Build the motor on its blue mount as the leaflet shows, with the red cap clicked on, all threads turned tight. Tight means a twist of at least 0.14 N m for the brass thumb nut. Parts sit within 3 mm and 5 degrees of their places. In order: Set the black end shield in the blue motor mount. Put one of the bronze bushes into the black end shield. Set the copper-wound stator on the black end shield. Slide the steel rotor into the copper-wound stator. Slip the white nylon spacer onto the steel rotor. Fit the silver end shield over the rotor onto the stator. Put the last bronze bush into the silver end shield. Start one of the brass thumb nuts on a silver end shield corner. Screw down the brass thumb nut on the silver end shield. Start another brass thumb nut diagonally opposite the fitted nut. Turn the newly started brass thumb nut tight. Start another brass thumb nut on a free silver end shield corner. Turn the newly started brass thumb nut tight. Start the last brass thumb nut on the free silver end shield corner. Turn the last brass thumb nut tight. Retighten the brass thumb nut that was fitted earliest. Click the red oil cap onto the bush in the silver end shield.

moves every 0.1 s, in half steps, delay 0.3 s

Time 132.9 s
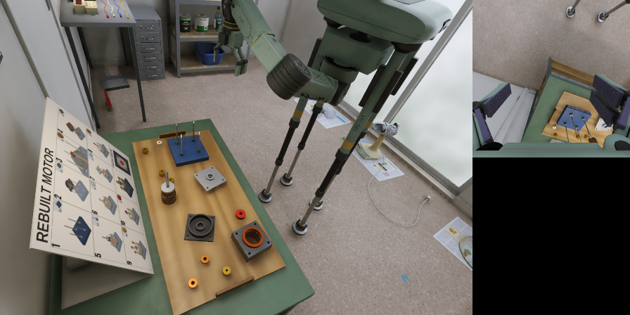C545 R505608484500600500573500431120e547575408

hold
B504502500
B514506500
B527512500
B539517500
B549522500
B555524500
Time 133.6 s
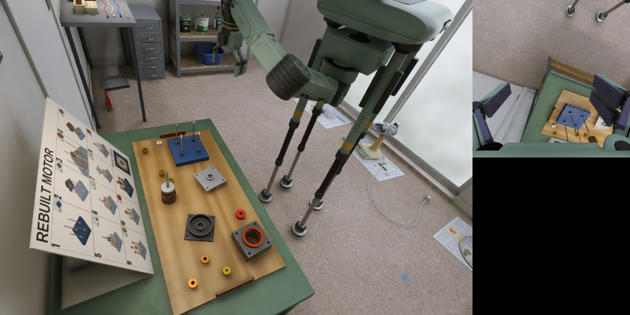C545 R504608480500600500573500431120e546575406

B557526500
B553524500
B546521500
B538517500
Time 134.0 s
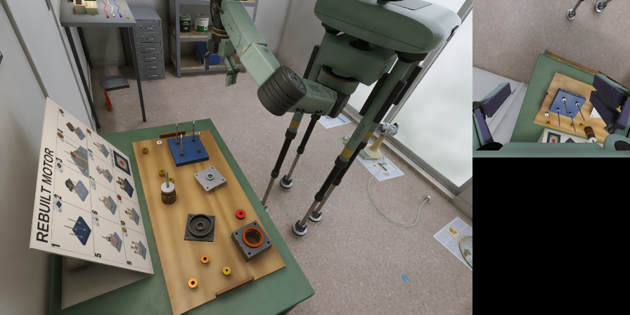C545 R496608458500600500573500431120e539575386

B526511501
B512505501
hold
hold
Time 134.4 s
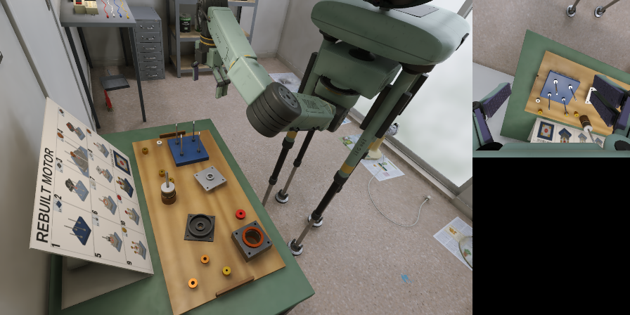C545 R490608439500600500573500431120e532575365

hold
hold
hold
hold
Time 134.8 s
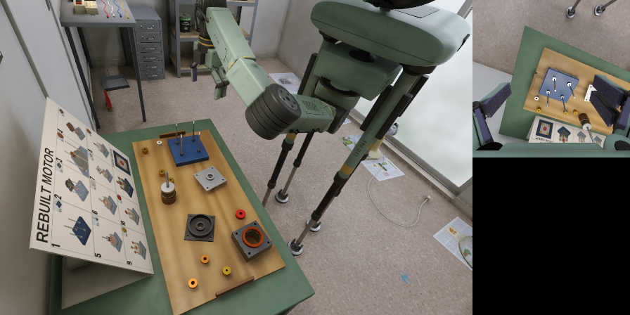C545 R489608437500600500573500431120e531575362

R501498480500494500468
R503500457500490500500
R506514432500486500500
R507532412500482500500e570498442
R506540403500478500500e580498440
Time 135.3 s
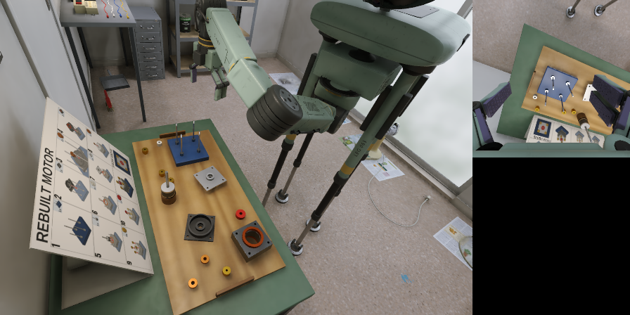C545 R489608435500600500575500433118e532575361

R506540400500478500500e574514445
R506540403500480500500
R507540402499480498500
R508540404499480498500e573500466
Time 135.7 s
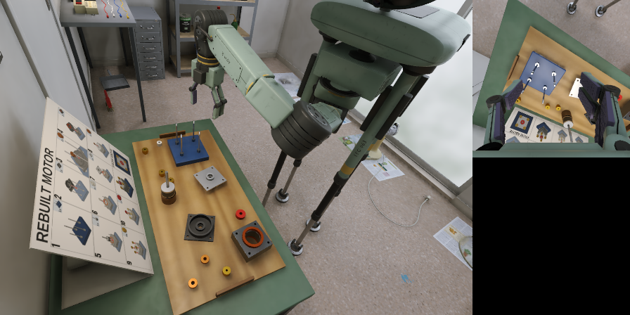C545 R491614416500600500583500444088e545576350

R507540405500480500500e577492471
R507540402498480501500
R507540402498480501500
R506540403500478500500
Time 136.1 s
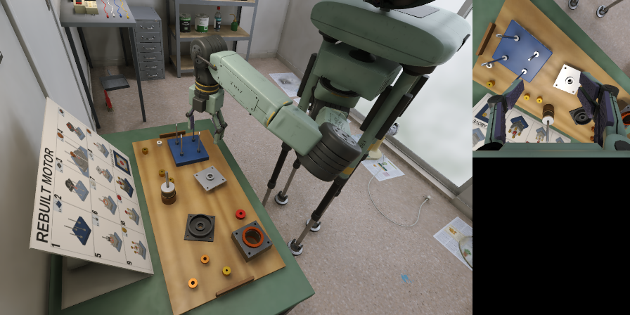C545 R492623395500600500590500457088e559580340

R506540400500478500500
R506540400497480499500
R507540402497480499500
R508540404498480501500
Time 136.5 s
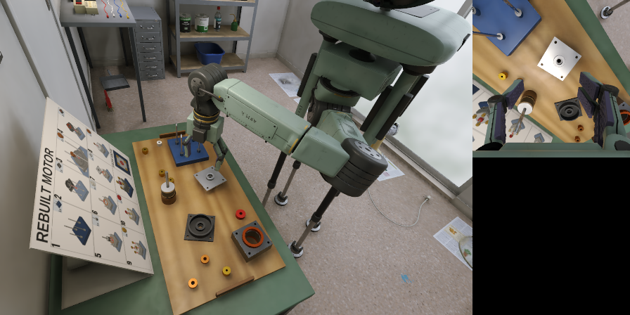C545 R494632375500600501596500472088e573584335

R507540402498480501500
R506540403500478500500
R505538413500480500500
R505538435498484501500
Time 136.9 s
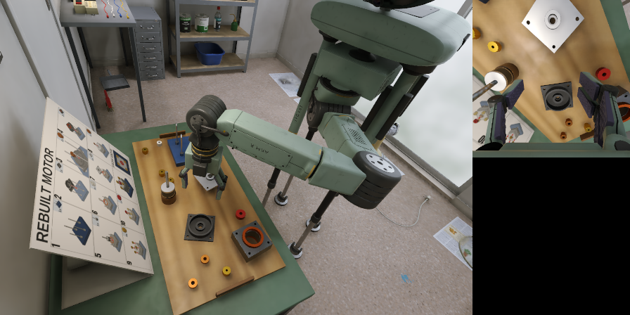C545 R496641354500600500599500486088e582589332

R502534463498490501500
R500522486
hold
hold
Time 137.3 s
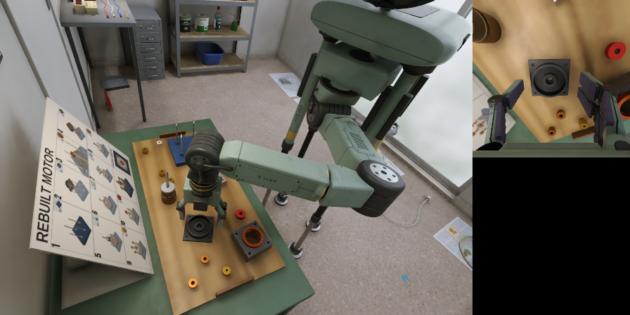C545 R497649338500600501600500499088e587594331

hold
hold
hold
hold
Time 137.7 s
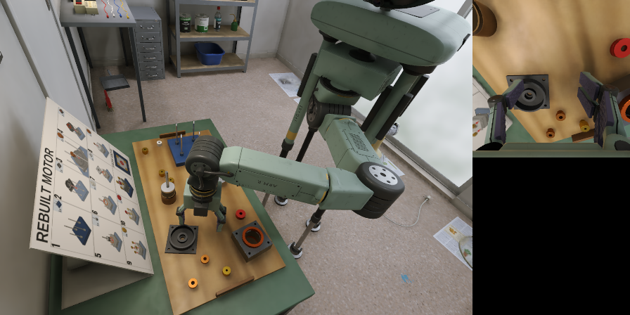C545 R497651337500600500600500500088e587596331

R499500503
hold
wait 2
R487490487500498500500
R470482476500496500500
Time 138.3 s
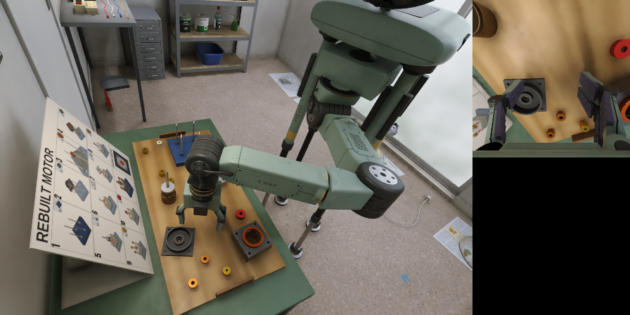C545 R497651337500600500600500500088e587596331

R451484462499496498500
R440496453499496498500
R450510461500496500500
R469520475
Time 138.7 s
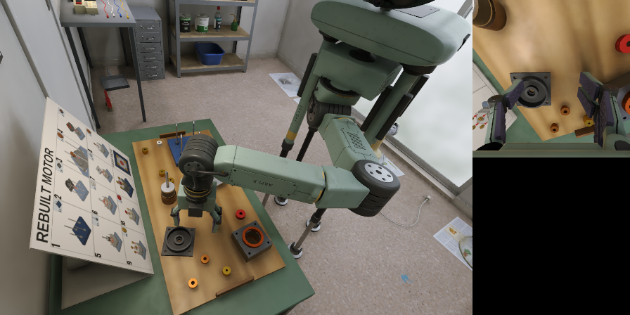C545 R493648334500600500600500502088e584595331

R488516489
R497508495
hold
hold
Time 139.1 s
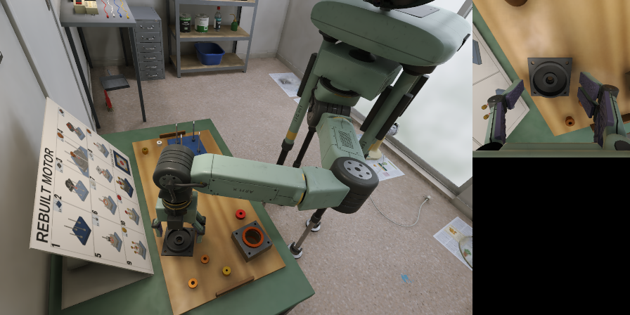C545 R484650326501600501600499503088e574595333

R500514500
R500528500498498501489
R500526500
R500514500500500500500
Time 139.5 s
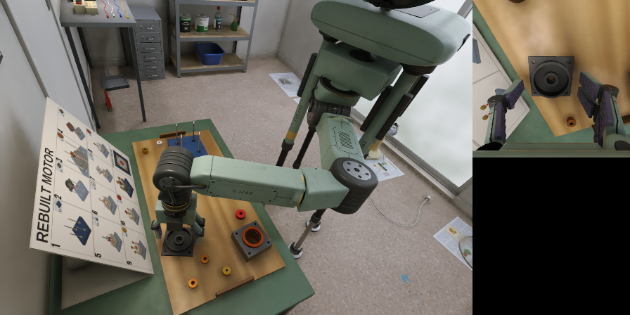C545 R484651326500600500600500503088e574596333

hold
hold
R500500500500500500481
hold
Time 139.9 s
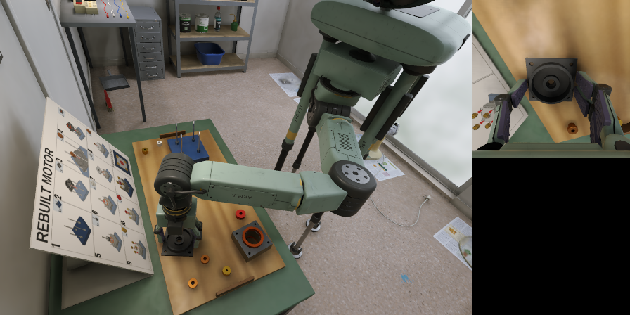C545 R484655326500600500600500504077e574598332

hold
hold
hold
hold
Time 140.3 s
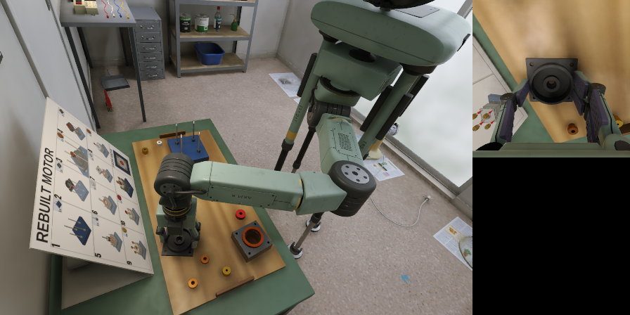C545 R484655326500600500600500504068e574598332

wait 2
R500474500500498500500
R499446503500496500500
R498418511500492500500
R498404523500490500500
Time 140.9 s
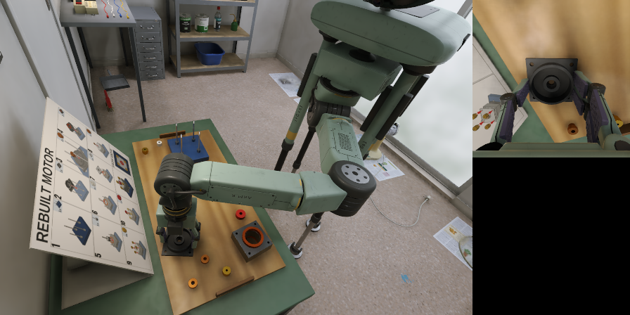C545 R484655326500600500600500504067e574598332

R498402537500488500500
R496408553500488500500
R493426569500490500500
R493440584500490500500
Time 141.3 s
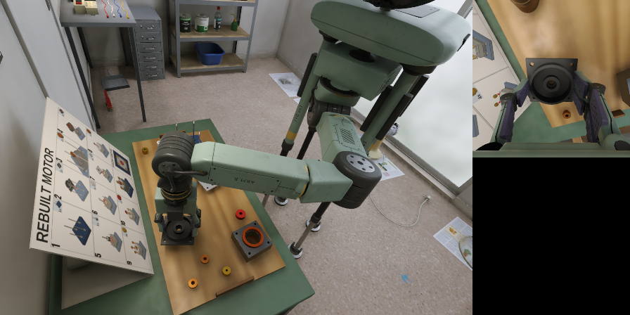C545 R484643328500600500600500508067e573590333

R493460595502490499500
R493474603502488499500
R491488604502488499500
R491496606500490500500
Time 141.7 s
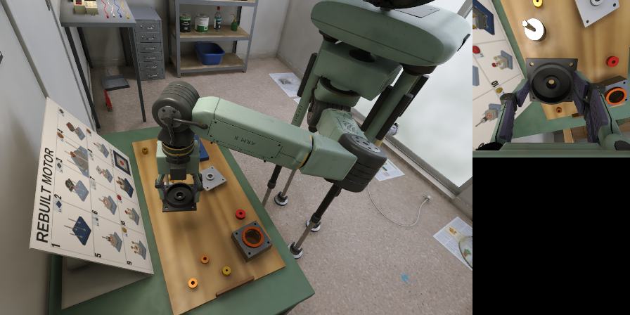C545 R482624342499600499598501517067e571581336

R492502608500490500500
R492504608502490499500
R491504606502488499500
R491504606503488501500
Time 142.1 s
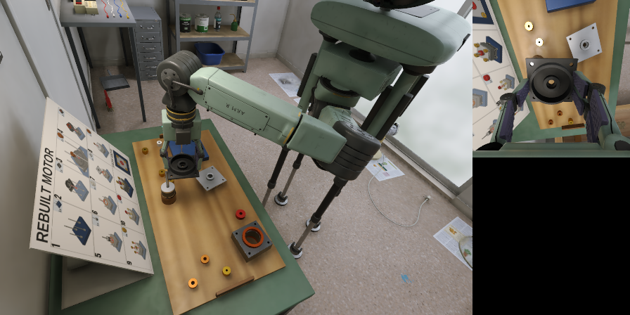C545 R481620364500600499597500526067e566576339

R492504608501490502500
R493504605500490500500
R493504603500490500500
R493504591502490499500e451494535
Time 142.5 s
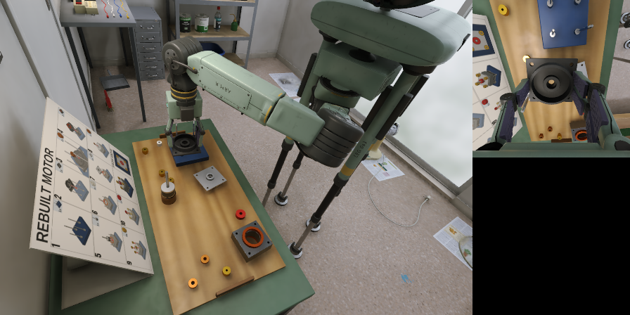C545 R479621387500600499594500534067e557573344

R495510565503492501500e458518520
R497518535e469536504
R499516513501498502500e483530497
R499508503
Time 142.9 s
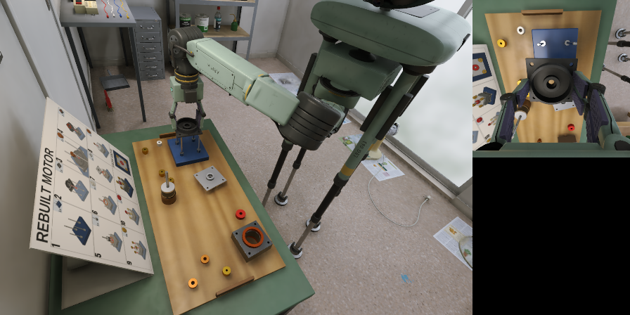C545 R477622406500600499592500540067e546570352

hold
R500500500
hold
hold
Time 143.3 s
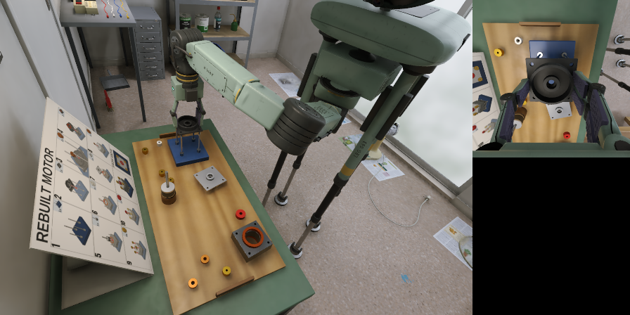C545 R477625413500600500590500543067e542575352

R500500500
R499502503
R501506504
R501508502
R500510500
R500512500
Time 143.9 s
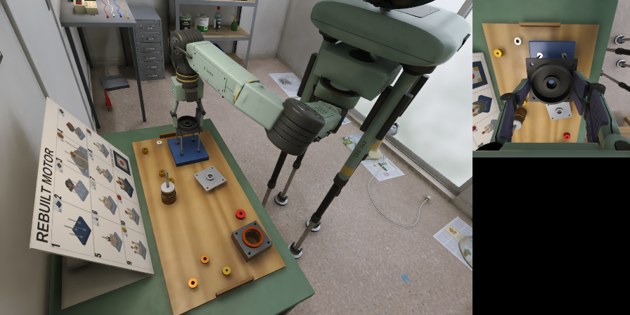C545 R477626414500600500590500543067e542575352

R500512500
R500512500
R500508500
R500504500
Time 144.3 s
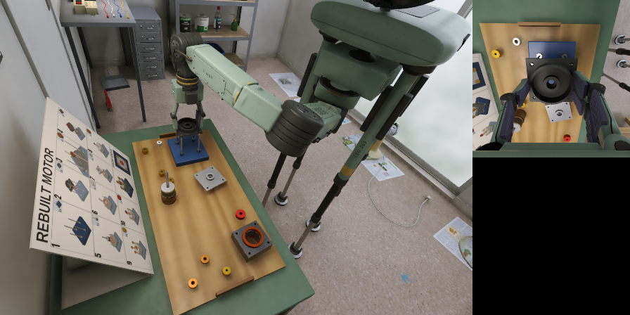C545 R477628414500600500590500543067e542576352

hold
hold
R500518500
R500538500
R500556500
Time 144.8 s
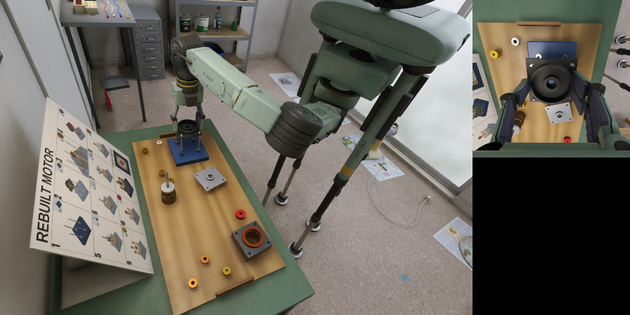C545 R477630414500600500590500543067e541577351

R500556500
R500550500
R502546499
R500534500
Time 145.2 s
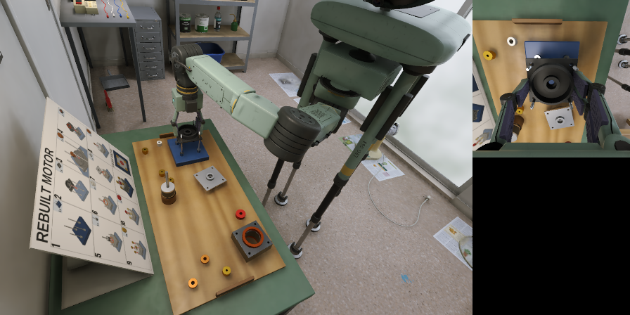C545 R477635414500600500590500543067e541580350

R500520500
R500508500
hold
R500500500
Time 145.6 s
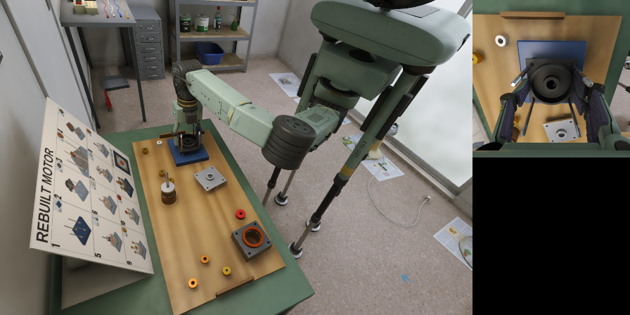C545 R477646414500600500590500543067e540585349

hold
R500500500500500500510
hold
hold
hold
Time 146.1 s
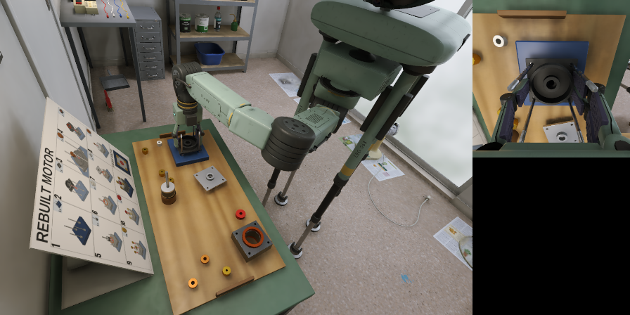C545 R477647414500600500590500543067e540585349

hold
hold
R500474500
R500448500
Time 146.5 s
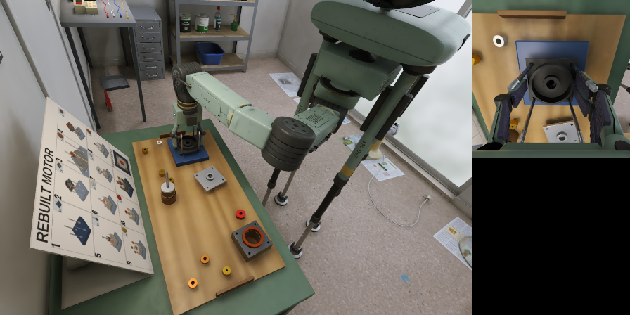C545 R477647414500600500590500543078e540585349

R500426500
R502418499502500499460
R502410489500500500460
R507420474499500498460
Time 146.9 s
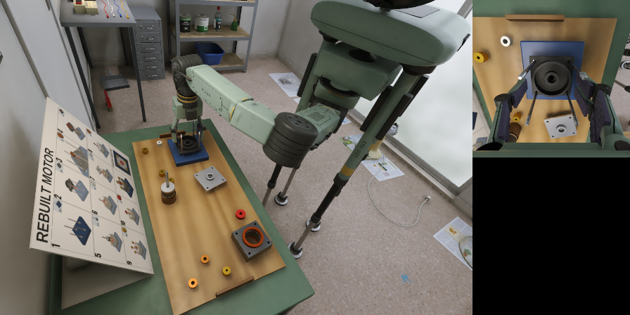C545 R477640414500600500590500543078e541583350

R514456445499500498463
R521494415
R523520401
R526526397
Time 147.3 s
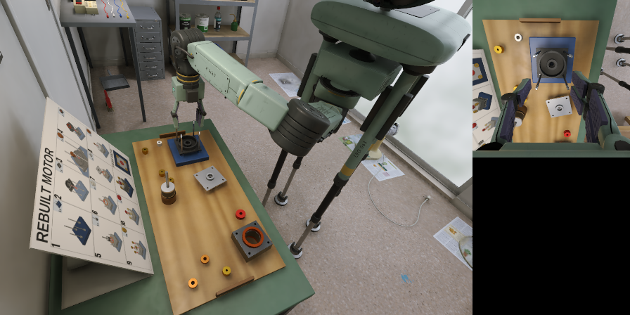C545 R478623410500600500591500543062e544575351

R527528399
R525528403
R525530400
R525528403
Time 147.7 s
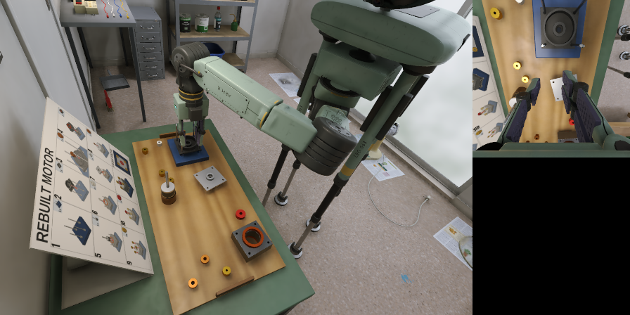C545 R482626392500600500591500543036e557578342

R525528400
R526528401
R526528401
R525528400
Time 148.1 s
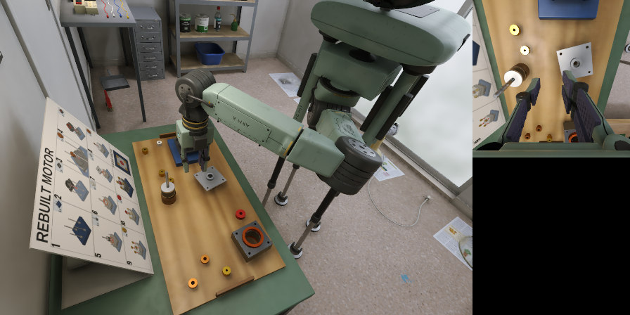C545 R489633368500600500591500542036e570584336

R525528400
R525526403
R525526400
R523528401
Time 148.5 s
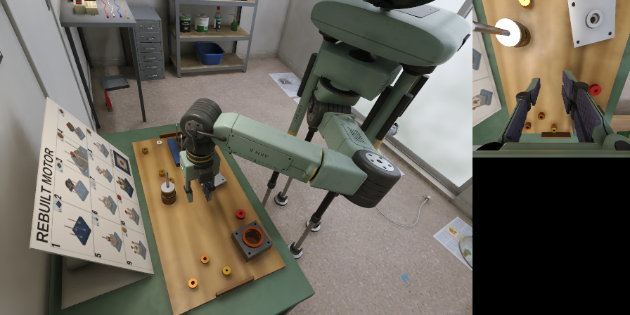C545 R494639347500600500591500543036e581589332

R522528406
R523526411
R517530434
R509530463
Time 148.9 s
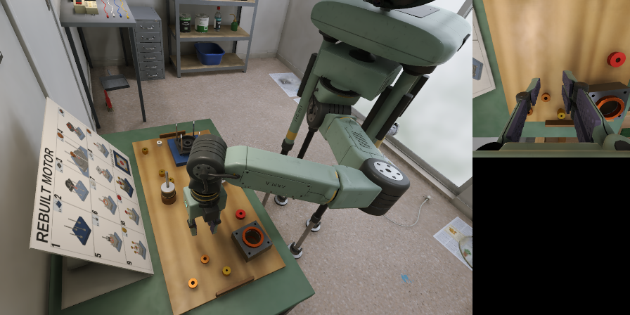C545 R499644326500600500591499543036e588593331

R503520483
hold
R500500500
hold
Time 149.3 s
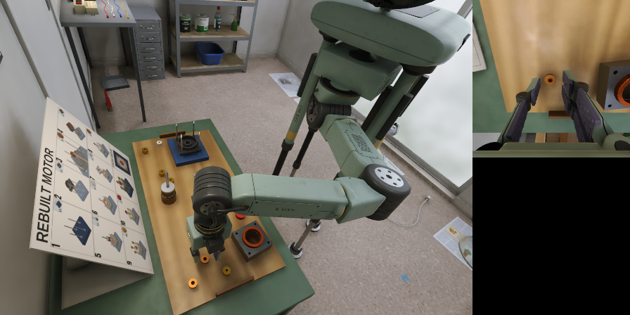C545 R503650314500600500590499543036e591596331

R500502500
R498512501
R497520502500500500492
R497518502
R500510500
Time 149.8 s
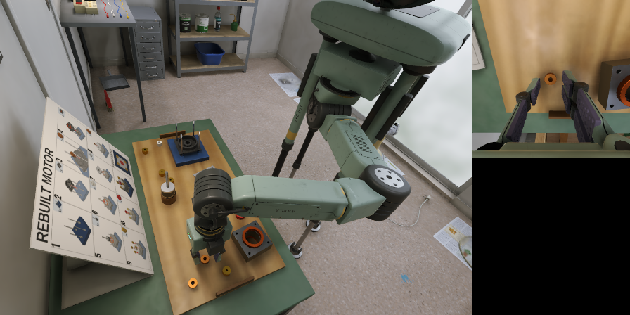C545 R503651314500600500590500543036e591597331

hold
R500502500
R500502500501500502484
Re502512499
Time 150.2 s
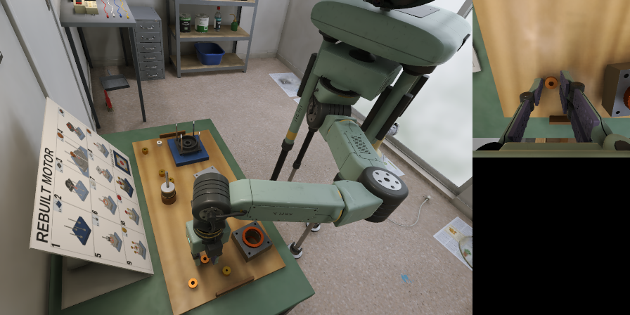C545 R502654314500600500590500543028e591598330

R500500500500500500500
hold
hold
hold
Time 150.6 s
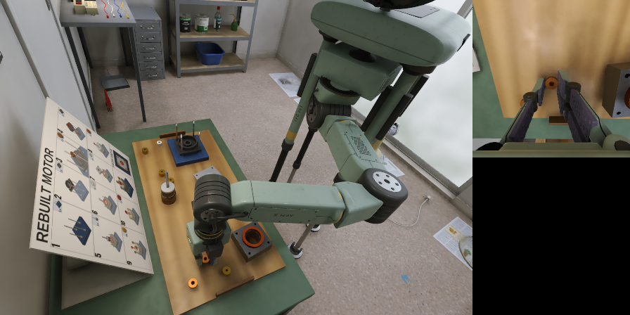C545 R502654314500600500590500543020e591599330

R497482514500502500500
R494466530500506500500
R485460560500510500500
R478466584500512500500
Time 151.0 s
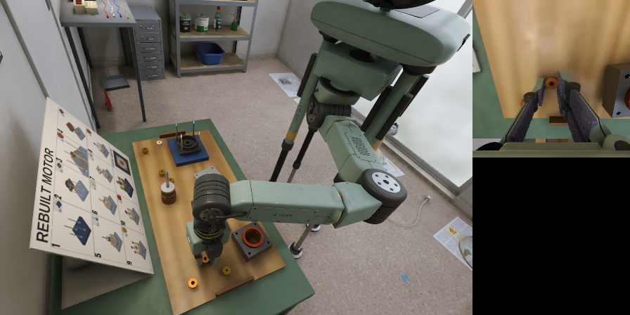C545 R502654314500600500591500543019e591600330

R476470595500514500500
R477470599502514499500
R475470597502514499500
R475470600502514499500
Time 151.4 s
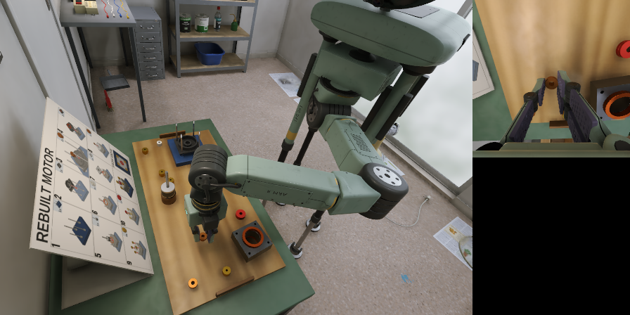C545 R499647328500600499593501536019e589596331

R475470600502514499500
R475470600502514499500
R475470597500516500500
R476472595501514502500
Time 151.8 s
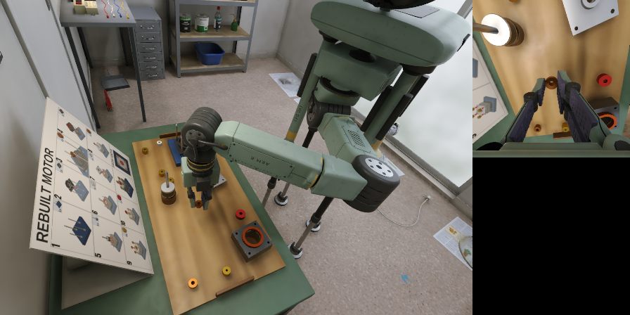C545 R493640349500600499597500526019e582592332

R475470597503514501500
R475470597502514499500
R475470600500514500500
R474470599501514502500
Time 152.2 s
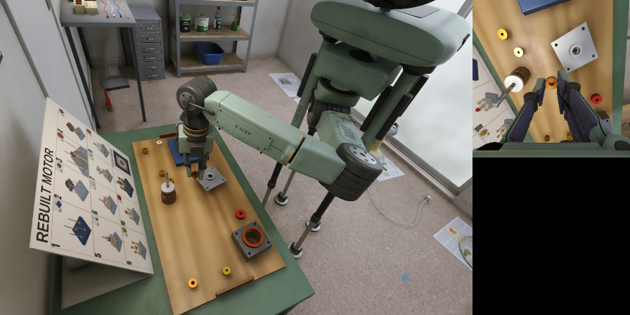C545 R488634370500600500599500516019e572587335

R474470596501514502500
R476472595502514499500
R475474597502514499500
R477482592500514500500
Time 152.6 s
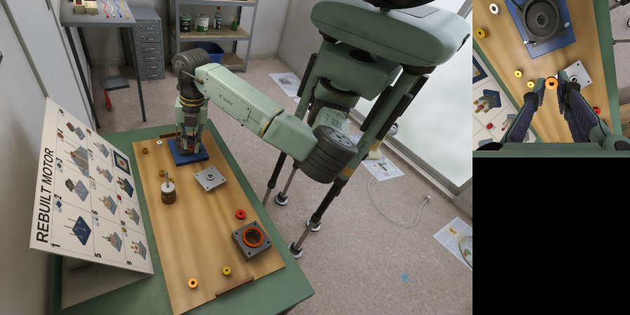C545 R483627391500600500600500505019e558582340

R484514570501512502500
R491550537501508502500
R496568512
R499570503
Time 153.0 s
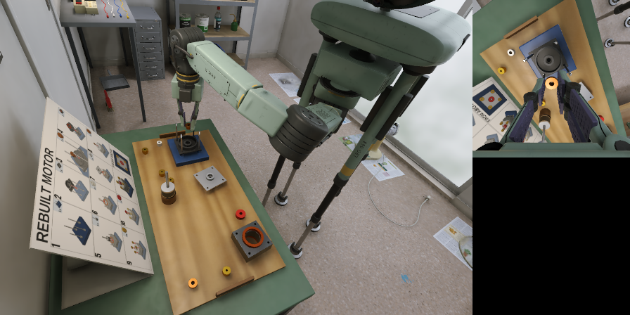C545 R477623411500600499600500495019e544578350

R500556500
R500544500
R500526500
R500512500
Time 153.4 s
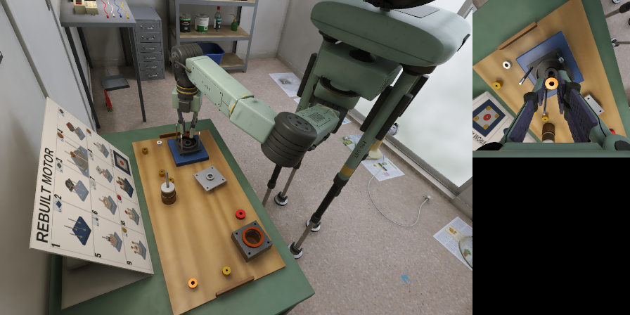C545 R477637414500600500600500492019e540583350

hold
hold
hold
R499502498
